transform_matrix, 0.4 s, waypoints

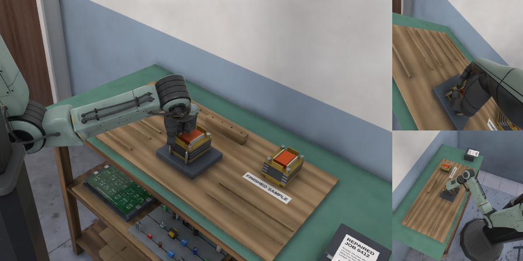R 201 -453 88, 1 0 -100, 91 -41 1, 6, tips 24 39 129, 24 74 131, 8 53 86, -14 50 76. Base. Camera -632 -324 744, 79 -18 -59, -16 -98 9
matrix: 0.406 0.914 0.009 0.201 0.914 -0.406 -0.002 -0.453 0.002 0.010 -1.000 0.088; gripper: 0.006; thumb: 0.024 0.039 0.129; index: 0.024 0.074 0.131; middle: 0.008 0.053 0.086; ring: -0.014 0.050 0.076
base: 0.000 0.000 0.000

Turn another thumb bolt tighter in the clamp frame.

matrix: 0.409 0.912 0.010 0.201 0.913 -0.409 0.000 -0.452 0.004 0.009 -1.000 0.088; gripper: 0.004; thumb: 0.022 0.039 0.129; index: 0.025 0.069 0.131; middle: 0.008 0.053 0.089; ring: -0.014 0.049 0.079
